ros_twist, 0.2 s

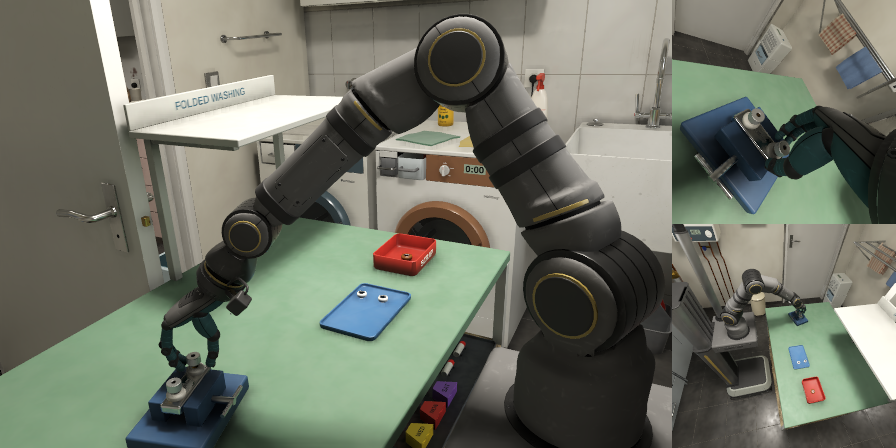R 532 103 79, -2 -3 -100, 90 44 -3, 27, tips 13 19 104, 20 59 105, 5 59 105. Base. Camera 35 534 512, 48 -80 -36, -87 -49 -6

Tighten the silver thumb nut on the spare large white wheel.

twist: {linear: {x: 0.004, y: 0.000, z: 0.006}, angular: {x: 0.03, y: -0.01, z: 1.88}}
gripper: {position: 0.027}
thumb: {thumb_x: 0.000, thumb_y: 0.000, thumb_z: 0.000}
index: {index_x: 0.000, index_y: 0.000, index_z: 0.000}
middle: {middle_x: 0.000, middle_y: 0.000, middle_z: 0.000}
cmd_vel: {linear: {x: 0.000, y: 0.000}, angular: {z: 0.00}}
